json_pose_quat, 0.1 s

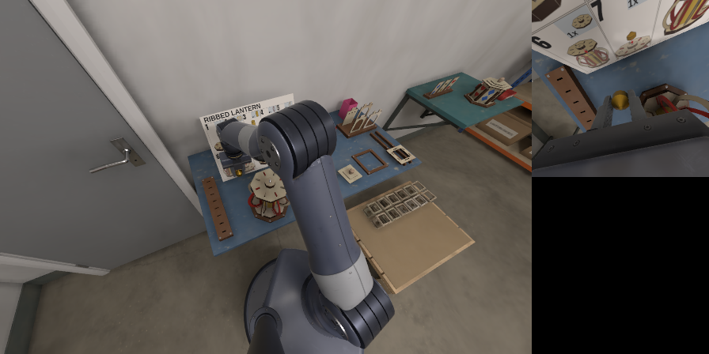R 371 435 110, 0 1 -100, 62 -78 0, 29. Base. Camera 7 180 716, 52 19 -83, 35 -94 0
{"arm": {"position": [0.371, 0.435, 0.110], "rotation": [0.002, -0.944, -0.330, -0.003], "gripper": 0.029}, "base": [0.000, 0.000, 0.000]}

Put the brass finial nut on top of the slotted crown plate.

{"arm": {"position": [0.369, 0.426, 0.168], "rotation": [0.008, -0.908, -0.418, -0.022], "gripper": 0.000}}
